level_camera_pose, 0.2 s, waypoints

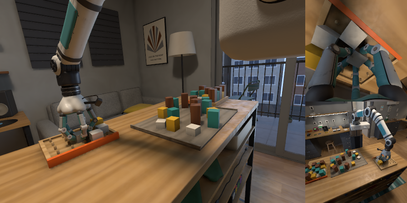R -291 214 500, 1 100 -2, -89 0 -46, 37, tips 0 -27 145, 28 -9 146, 16 21 145, -16 20 145, -25 -7 145. Base. Camera 257, -2 22 98, 100 8 0
R427553375501600498411500454037t500500500i500500500m500500500r500500500l500500500 B500500500

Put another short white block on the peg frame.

R427553375501600498411500454038t500499500i501500500m500501500r500501500l499500500
